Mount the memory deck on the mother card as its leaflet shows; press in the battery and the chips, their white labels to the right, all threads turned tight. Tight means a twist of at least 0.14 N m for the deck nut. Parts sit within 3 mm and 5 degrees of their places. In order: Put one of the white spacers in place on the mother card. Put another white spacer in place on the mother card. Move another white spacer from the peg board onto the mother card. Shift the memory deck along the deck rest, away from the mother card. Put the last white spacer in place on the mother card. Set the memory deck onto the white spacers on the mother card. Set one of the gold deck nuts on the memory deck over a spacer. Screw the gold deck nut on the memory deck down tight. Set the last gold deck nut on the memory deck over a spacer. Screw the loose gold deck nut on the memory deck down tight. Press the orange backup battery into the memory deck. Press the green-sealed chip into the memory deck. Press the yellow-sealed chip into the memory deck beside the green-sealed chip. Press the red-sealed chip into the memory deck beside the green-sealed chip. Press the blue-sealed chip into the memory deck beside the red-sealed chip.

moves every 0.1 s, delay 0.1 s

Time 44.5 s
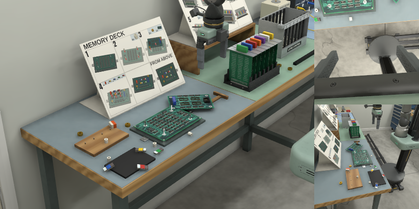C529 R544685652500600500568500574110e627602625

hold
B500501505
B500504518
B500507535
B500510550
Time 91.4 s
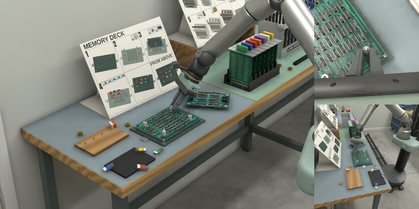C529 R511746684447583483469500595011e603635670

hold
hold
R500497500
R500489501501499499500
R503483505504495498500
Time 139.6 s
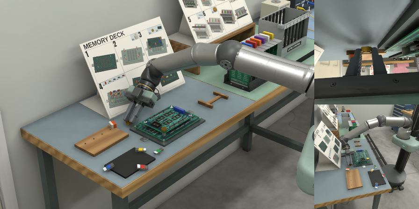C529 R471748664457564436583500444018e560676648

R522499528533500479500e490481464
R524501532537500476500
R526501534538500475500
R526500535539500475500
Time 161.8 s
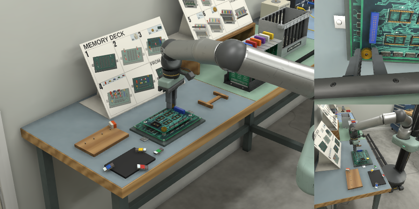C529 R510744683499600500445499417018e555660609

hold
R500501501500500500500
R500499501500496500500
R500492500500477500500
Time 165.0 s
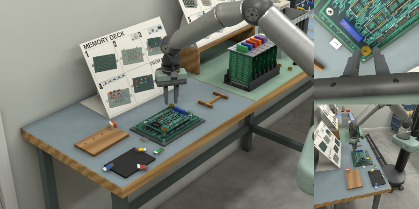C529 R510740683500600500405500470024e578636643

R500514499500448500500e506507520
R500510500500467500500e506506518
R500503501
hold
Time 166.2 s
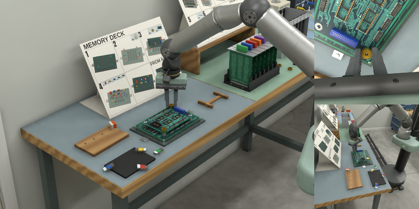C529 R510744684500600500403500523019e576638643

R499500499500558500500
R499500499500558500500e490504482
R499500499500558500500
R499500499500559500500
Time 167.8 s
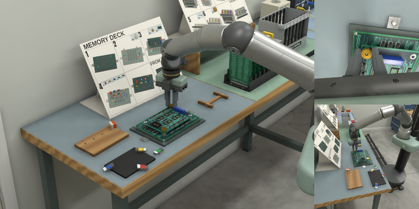C529 R510744683500600500580500440019e561649618

R499500500500558499500e492514488
R500500500500558499500
R500500500500558500500
R500500500500559500500e494514490
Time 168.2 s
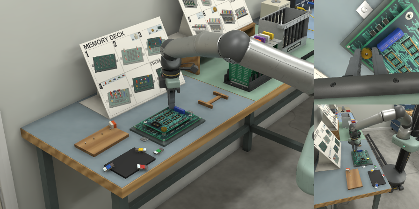C529 R510744683500600500505500400019e558654613

R500500500500555500500
R499500500500534500500
hold
R499500500500502500500
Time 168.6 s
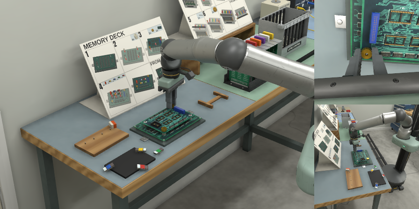C529 R510744683500600500445500416019e556659610

hold
R500500500
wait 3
R500500500500500500510
R500500500500500500506
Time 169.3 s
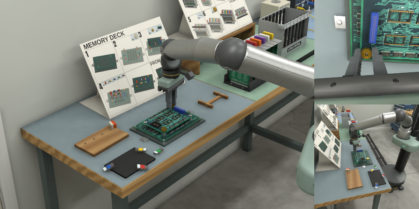C529 R510744683500600500445500417020e556659610

R500500500500498500500
R500494500500481500500
R500486500500460500500
R500488500500450500500
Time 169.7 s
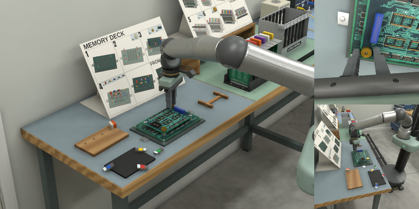C529 R510742683500600500463500407025e556658610

R500495500500449500500e506488506
R500499500500449500500e505491506
R500500500500449500500
R500500501500450500500
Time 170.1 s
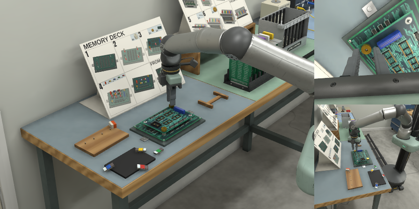C529 R510740683500600500539500408025e559651613

R500500500500450500500
R500500499500450500500e505491508
R500500500500450500500
R500506500500454500500
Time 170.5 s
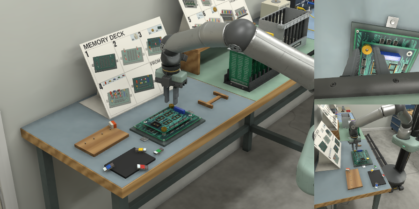C529 R510740683500600500592500461025e562647617

R500513500500461500500
R500511500500476500500
R500505500500491500500
hold
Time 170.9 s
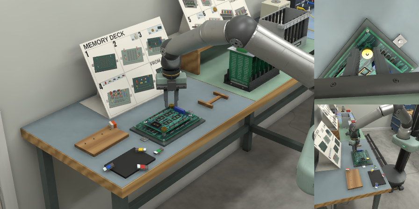C529 R510744683500600500600500508025e563645622

R500500500
R500499500500501500475
hold
R500500500
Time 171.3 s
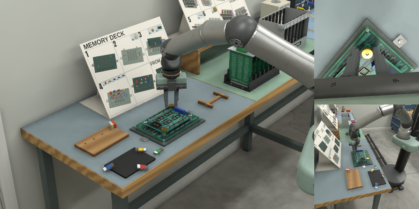C529 R510744683500600500600500507019e563645622

hold
R499500500500501500500
R499500500500516500500
R499500500500536500500e494508491
R499500500500547500500
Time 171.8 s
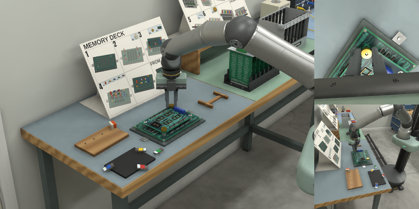C529 R510744683500600500600500491018e563646621

R499500500500550500500
R499500500500550500500
R499500500500550500500e493512488
R499500500500549500500
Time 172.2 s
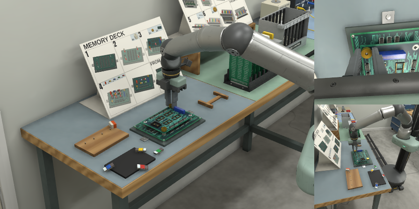C529 R510744683500600500567499426019e560650617

R500501501500549500500
R500501501500550500500
R500501500501549500500
R500500500501537500500e496509491
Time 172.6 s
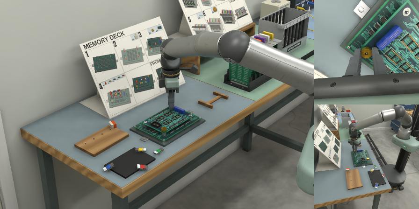C529 R510744683500600499501499400019e558654613

R500500500500524500500
R500500500500512500500
hold
hold
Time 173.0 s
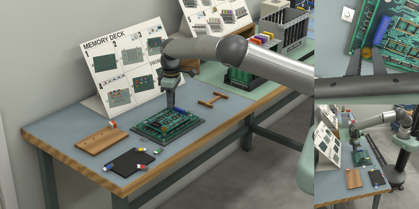C529 R510744683500600500470500405019e556657611

R501500499500508500500
R500500499500515500500
R500500499500511500500
hold
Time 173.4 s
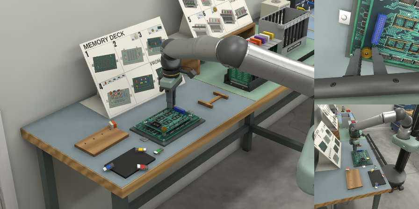C529 R510744683500600500458500409019e556657610

hold
R500500499500508500500
R500500499500514500500
R500500499499511500500
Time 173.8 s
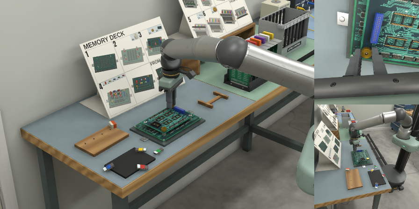C529 R510744683500600500451500413019e556658610

hold
hold
R500501499500501500510
R500501499500501500506
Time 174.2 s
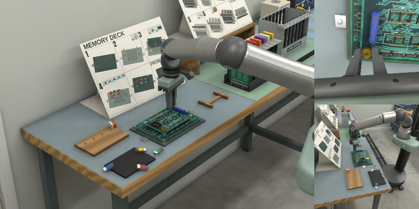C529 R510744683500600500446500416019e556658610

R500500500
hold
R500499500
R499491500
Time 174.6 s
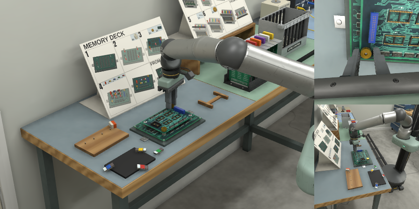C529 R510744683500600500445500416025e556658610

R496483498499497502500
R482481491496489509500
R466483483493481517500e508483508
R455489477493475522500e507486511
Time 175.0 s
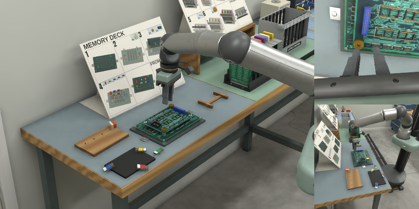C529 R504737680491599495456492411025e558654611

R450495475494472526500e506490516
R448497474496472529500e505493518
R449497474498473530500e503498518
R449496474501475531500e500503518
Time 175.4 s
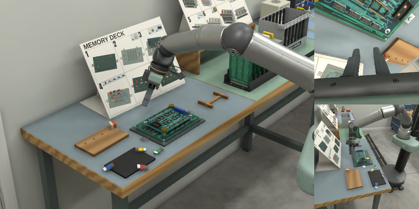C529 R483735670458588478502477403025e560650617

R450497475503477532500e498509518
R455503477504481531500e495516517
R462509481504485527500e493521515
R476514488503491517500
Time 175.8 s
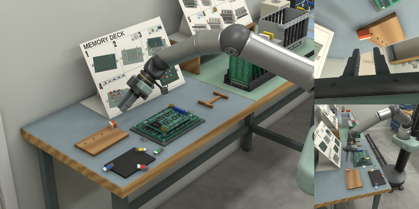C529 R462735660433565464541493409025e560653624

R490516495502496508500
R497511498
hold
hold
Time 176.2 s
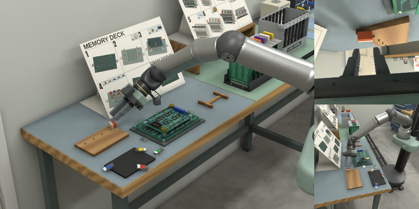C529 R457740657428558462547500412025e557660627

hold
R501507501500500500513
R502514502
R501517502
R500515500
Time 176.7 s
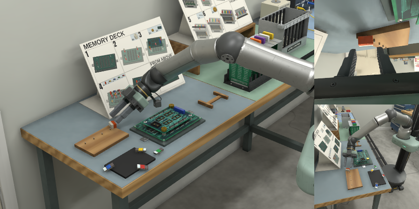C529 R458743658428558462547500412038e557661628

R500509499
hold
R500500500
hold
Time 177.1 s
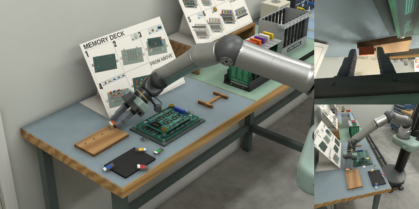C529 R458747658428558462547500412038e556664629

R500500500500500500463
hold
hold
hold
R500498500
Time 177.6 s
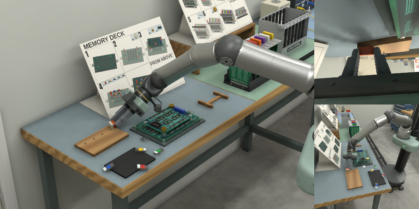C529 R458747658428558462547500412027e556664629

R500490500
R502480499502500498500
R510471497509499491500e506474477
R519469494516498483500e506470463
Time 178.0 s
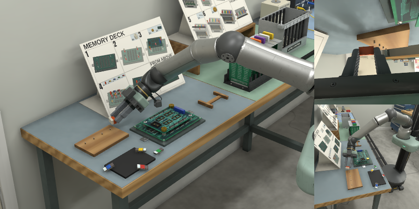C529 R459741658430561463547501412027e557661628

R527478493523496476500e505477452
R533491494528495471500e501491448
R535499493529494467500e499506448
R537501493529494466500e495518452
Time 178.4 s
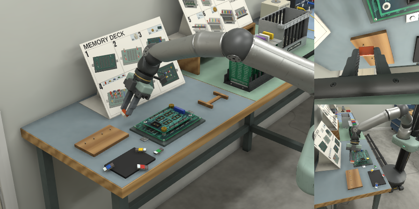C529 R471733654461591487555512418027e559651609

R537502494528494465500e493529458
R538501494527493464500
R536503494524494465500
R532505494521495468500
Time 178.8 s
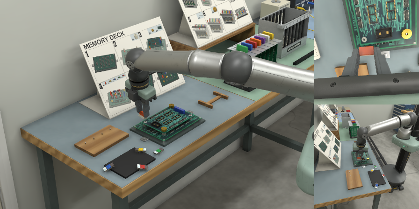C529 R487733651511597524569510429027e556661591

R523510496515496476500
R514513497509498485500
R507510499504499493500
hold
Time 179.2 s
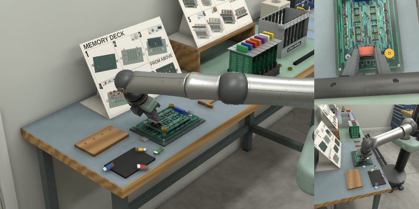C529 R495738650538583542574500433027e554675585

hold
hold
R500501501
R501502501
R501504501
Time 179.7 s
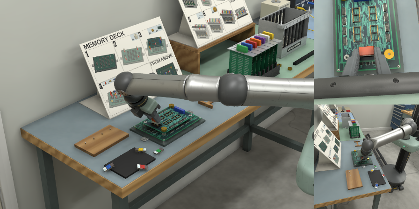C529 R496738650538582542574500433027e553676585

R500505500
R499505500
R499504500
R500503500
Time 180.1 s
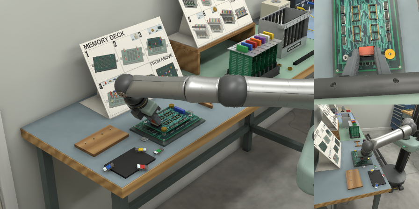C529 R496740650538582542574500433027e553677585

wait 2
R500504500
R500505500
R500507500
R500509500
hold
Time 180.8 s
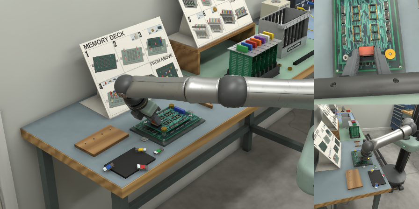C529 R496740650538582543574500433027e553677585

R500508500499500500500
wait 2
R500506500
R500504500
R500501500
R500499500
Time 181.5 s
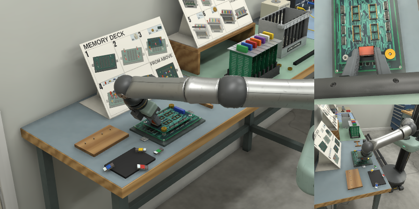C529 R496740650539582543574500433027e553677585

R500498500
hold
hold
R500500500
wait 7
R500500500500500500510
R500500500500500500507
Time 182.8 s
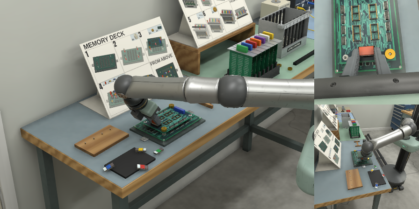C529 R496740650538582543574500433027e553677585

hold
hold
R500498500
R500488499499500501500
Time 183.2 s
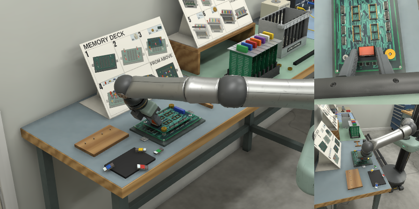C529 R496740650538582543574500433034e553677585

R501478492496500503500
R504478471488501511500
R505486451481501518500
R506497441477501522500
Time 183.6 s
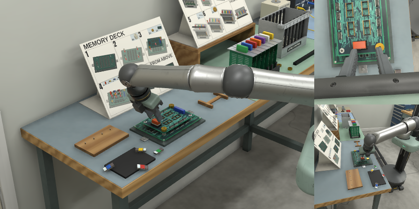C529 R497733641528590532574501433034e557667581

R506510444477501521500e530455480
R505522459483501515500e518476488
R502530476490501509500e505494495
R500530489495501504500e498504499
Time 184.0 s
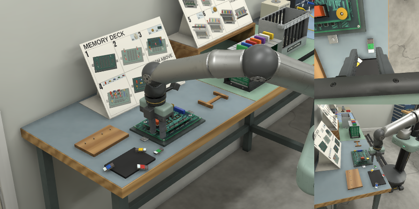C529 R498739620502600505573502431034e568649572

R501523496498500501500e496507501
R500512499e497505501
Re499502500
hold
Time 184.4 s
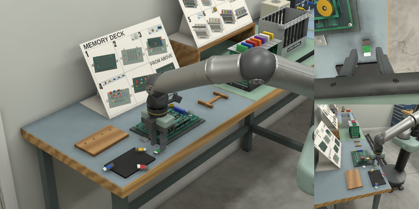C529 R498747618500600502573501431034e567651572

hold
R501505501500500500492
R501510501
R501511501
R500510500
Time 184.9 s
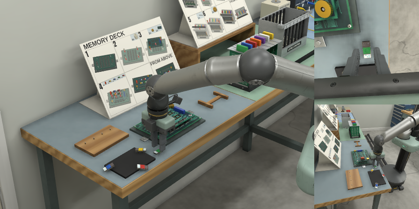C529 R499749619500600502573501431026e566652572

R500506500
hold
hold
hold
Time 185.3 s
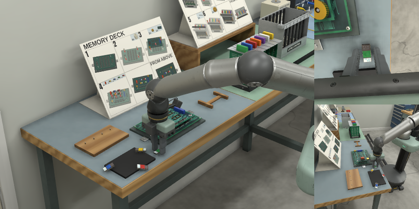C529 R499752619500600501573501431026e566653572

R500500500500499500474
hold
hold
hold
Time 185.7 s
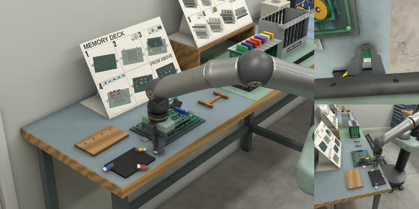C529 R499752619500600502573501432015e566653572

R500498500
R500490500500499500500
R501481502500496500500
R503474508500485500500
R505472514500473500500e507479512
